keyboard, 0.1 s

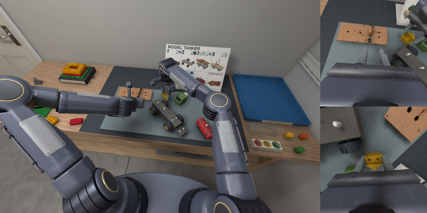R 37 640 580, 0 100 0, -54 0 84, 47. L -127 586 497, 8 68 73, 99 0 -11, 33. Base. Camera 1501, 0 79 61, 100 0 0

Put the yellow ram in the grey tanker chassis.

R> r5 w1 x10
